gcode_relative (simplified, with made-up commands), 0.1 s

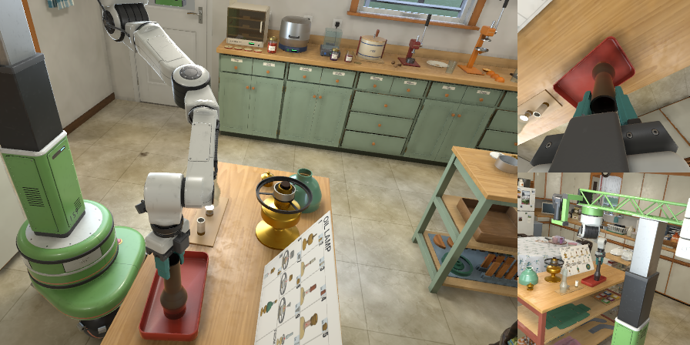R 600 -567 185, 0 0 -100, -40 -92 0, 42. Base. Camera 782 -1097 840, 0 83 -56, 99 6 9

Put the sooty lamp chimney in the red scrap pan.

G91 G1 X0.0 Y0.0 Z0.0 A0.0 B0.0 C0.0 S61.7
